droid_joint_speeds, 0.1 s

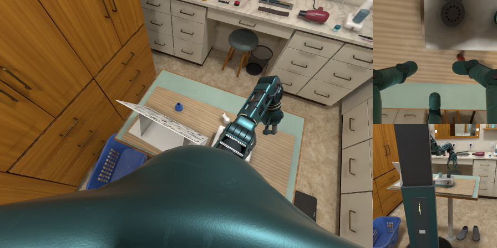R joints 26 41 56 -40 -106 -81, 491 -279 183, 0 0 -100, 70 72 0, 58, tips 0 -37 152, 32 19 152, -32 18 152. Torso joints 813. Base. Head 9 63. Camera 94 11 894, 45 7 -89, 15 -99 0

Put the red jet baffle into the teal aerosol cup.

[-0.01, 0.00, 0.01, 0.00, -0.01, 0.00, 0.61, 0.000, 0.000, 0.000, 0.000, 0.000, 0.000, 0.000, 0.000, 0.000, 0.000, 0.244, -0.002, -0.19, 0.00, 0.00]
